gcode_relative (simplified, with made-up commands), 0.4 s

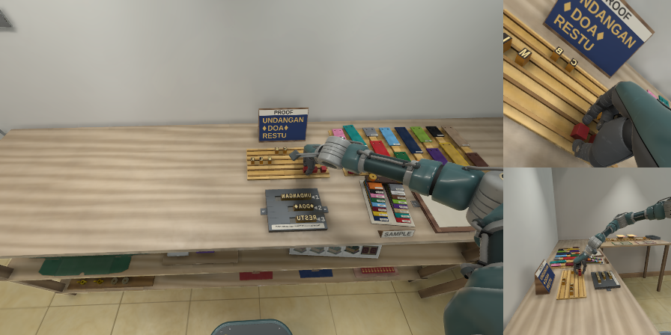R 610 -233 33, 0 0 -100, 100 0 0, 13, tips 15 27 124, 15 67 126, 7 44 74, -10 40 66, -22 39 59. Base. Camera 129 -8 651, 62 -3 -78, -5 -100 0

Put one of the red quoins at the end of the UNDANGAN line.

G91 G1 X0.1 Y-0.1 Z-1.1 A0.0 B0.0 C0.0 S3.1
M100 (thumb) 0.1 6.1 0.0
M100 (index) 1.4 -8.9 0.2
